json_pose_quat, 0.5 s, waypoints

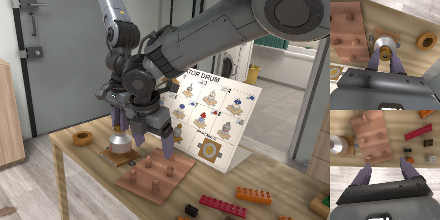R 264 -228 173, 29 5 -96, 18 -98 0, 80. L 329 0 122, 0 0 -100, -8 100 0, 31. Base. Camera -156 -654 537, 67 63 -40, 70 -71 6
{"right": {"position": [0.264, -0.228, 0.173], "rotation": [0.012, -0.985, -0.091, -0.148], "gripper": 0.080}, "left": {"position": [0.329, 0.000, 0.122], "rotation": [0.001, -0.038, 0.999, 0.000], "gripper": 0.031}, "base": [0.000, 0.000, 0.000]}

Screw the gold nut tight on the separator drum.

{"left": {"rotation": [0.001, -0.036, 0.999, 0.000], "gripper": 0.060}}
